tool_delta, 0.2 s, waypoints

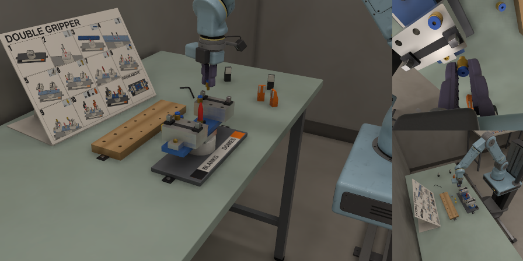R 45 400 1072, -1 100 0, -71 0 71, 13. Base. Camera 549, 1 45 89, 100 -2 0

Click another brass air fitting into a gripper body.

R521454481501499498487 B500500500
